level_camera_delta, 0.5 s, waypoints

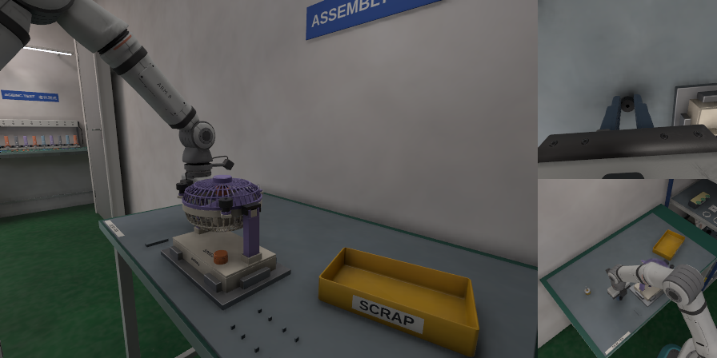R -181 245 673, -1 100 -1, 68 0 -73, 19. Base. Camera 275, 0 19 98, 100 -1 0

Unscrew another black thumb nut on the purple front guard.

R500493500500501500515
